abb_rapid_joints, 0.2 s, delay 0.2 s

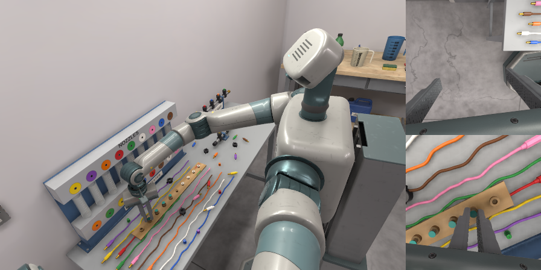R joints 76 -8 -91 65 -104 85 118, 606 169 36, 0 0 -100, 70 71 0, 14. L joints 18 108 -22 112 105 -81 14, 397 602 261, 0 0 -100, 0 -100 0, 128. Torso joints 773. Base. Camera 76 613 876, 38 -73 -57, -91 -40 -9
T_ROB_R: MoveAbsJ [75.5,-8.2,-90.7,64.6,-103.8,85.0,118.2], vmax, fine, tool0;
T_ROB_R: g_MoveTo 13.8;
T_ROB_L: MoveAbsJ [18.1,108.1,-21.5,111.5,105.1,-81.5,14.3], vmax, fine, tool0;
T_ROB_L: g_MoveTo 128.0;
Set_torso [773.2];
Set_base [0.0,0.0,0.0];

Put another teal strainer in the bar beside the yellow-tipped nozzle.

T_ROB_R: MoveAbsJ [76.5,-7.6,-90.0,66.3,-103.2,85.9,119.0], vmax, fine, tool0;
T_ROB_R: g_MoveTo 9.7;
Set_base [-0.1,-0.1,0.0];
